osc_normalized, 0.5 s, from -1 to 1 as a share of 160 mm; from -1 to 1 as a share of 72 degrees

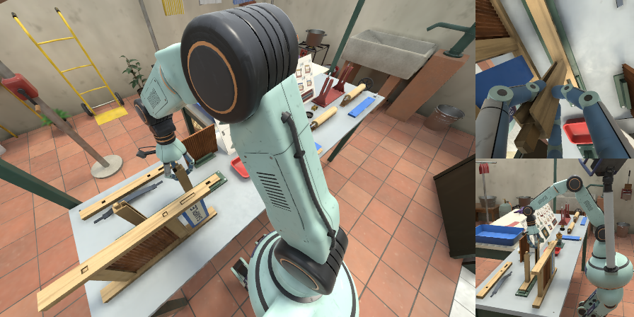R 421 108 1008, -18 9 -98, 56 -81 -18, 17, tips 0 -22 145, 4 1 145, -21 12 145. Base. Head -41 52. Camera 29 161 1520, 47 -40 -79, -65 -76 0

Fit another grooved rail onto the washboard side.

[0.000, 0.001, -0.109, 0.000, 0.000, 0.000, 0.97, 0.000, 0.000, 0.000, 0.000, 0.000, 0.000, 0.000, 0.000, 0.000, 0.000, 0.000, 0.000, 0.000, 0.000]
